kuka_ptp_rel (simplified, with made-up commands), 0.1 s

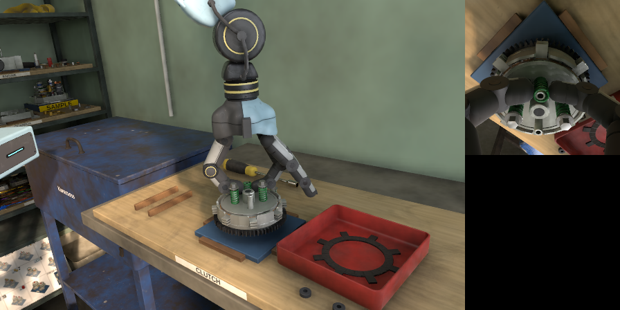R joints 4 34 8 107 -8 40 3, 699 27 88, 0 -1 -100, 99 11 0, 13, tips 0 -21 158, 30 110 168, 0 16 160, -30 111 168. Torso joints 497. Camera 723 -590 371, -7 94 -32, 100 5 -7

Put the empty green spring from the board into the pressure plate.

GRIP(15.2)
